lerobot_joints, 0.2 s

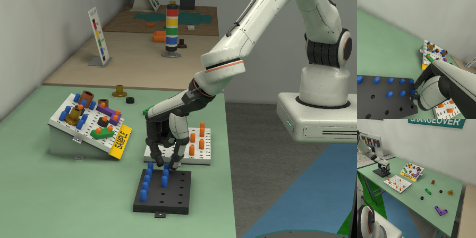R joints -54 44 77 -63 79 87, 562 456 50, -1 -1 -100, 80 -60 0, 5, tips 21 48 176, 23 85 178, 8 62 105, -14 57 94, -30 56 84. Torso joints 470. Camera 595 1799 591, -4 -95 -31, -100 3 3
{"j1.pos": -53.5, "j2.pos": 43.8, "j3.pos": 76.7, "j4.pos": -63.0, "j5.pos": 79.0, "j6.pos": 87.1, "grip.pos": 4, "thumb_x.pos": 21.2, "thumb_y.pos": 47.5, "thumb_z.pos": 176.4, "index_x.pos": 23.1, "index_y.pos": 85.4, "index_z.pos": 178.2, "middle_x.pos": 8.1, "middle_y.pos": 62.2, "middle_z.pos": 105.1, "ring_x.pos": -14.4, "ring_y.pos": 57.1, "ring_z.pos": 94.0, "little_x.pos": -29.8, "little_y.pos": 55.9, "little_z.pos": 84.4, "t1.pos": 469.6}

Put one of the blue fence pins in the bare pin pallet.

{"j1.pos": -53.5, "j2.pos": 44.2, "j3.pos": 77.0, "j4.pos": -63.0, "j5.pos": 78.2, "j6.pos": 87.9, "grip.pos": 0, "thumb_x.pos": 21.2, "thumb_y.pos": 51.6, "thumb_z.pos": 176.4, "index_x.pos": 22.6, "index_y.pos": 80.8, "index_z.pos": 178.1, "middle_x.pos": 8.4, "middle_y.pos": 62.4, "middle_z.pos": 104.7, "ring_x.pos": -14.5, "ring_y.pos": 57.1, "ring_z.pos": 93.8, "little_x.pos": -29.6, "little_y.pos": 55.8, "little_z.pos": 84.3, "t1.pos": 469.7}
